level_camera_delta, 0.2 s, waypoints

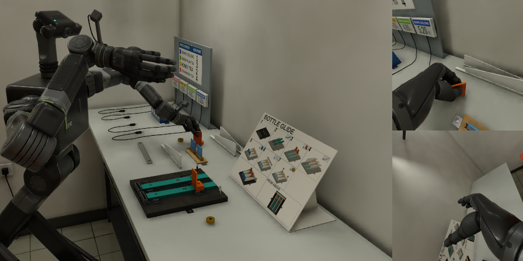R -86 174 1021, 90 11 43, 42 8 -90, 96, tips 15 -12 123, 21 106 124, 4 106 125, -13 107 122, -28 104 102. L 19 660 1723, 57 81 -13, -33 8 -94, 0, tips 13 -40 124, 21 -53 126, 2 -53 125, -10 -40 64, -21 -40 57. Base. Camera 721, 1 35 94, 100 -2 0

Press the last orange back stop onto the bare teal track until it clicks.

R500500500500500500500 L500495500t508459475i497523488m502519488r500500497l500500498 B500500500
